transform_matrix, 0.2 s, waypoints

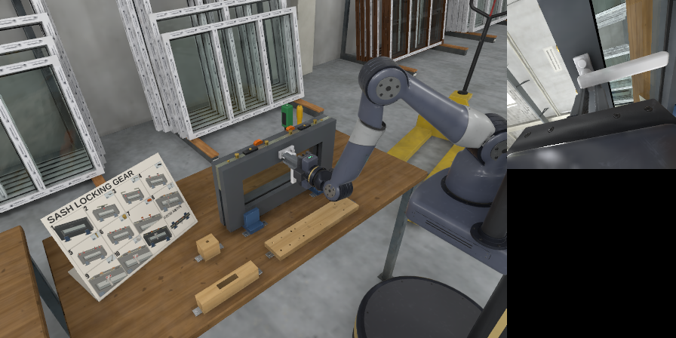R 525 322 993, 100 2 0, 0 -1 -100, 14. Base. Camera -202 961 1629, 68 -46 -57, -60 -80 -6
matrix: 0.024 -0.003 1.000 0.525 -1.000 -0.010 0.024 0.322 0.010 -1.000 -0.003 0.993; gripper: 0.014
base: 0.000 0.000 0.000

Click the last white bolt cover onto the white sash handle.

matrix: 0.024 -0.003 1.000 0.531 -1.000 -0.009 0.024 0.320 0.009 -1.000 -0.004 0.994; gripper: 0.000
